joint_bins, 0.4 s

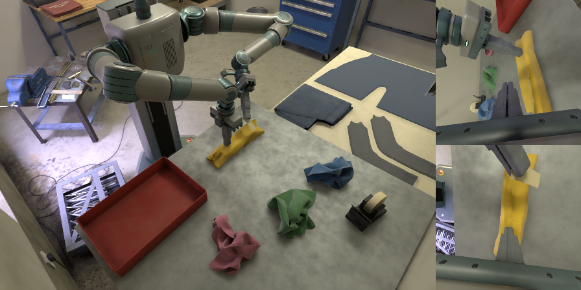R joints 111 17 -119 103 -74 64 -11, 571 -48 58, 0 0 -100, 100 -3 0, 0. L joints 81 52 -96 140 -160 52 5, 567 77 113, 66 -57 -49, -60 -2 -80, 2. Torso joints 658. Base. Camera 1131 -593 887, -51 45 -73, 70 71 -5

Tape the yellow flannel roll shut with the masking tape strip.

128 128 128 128 128 128 128 0 108 102 144 124 123 150 123 0 127 128 128 128
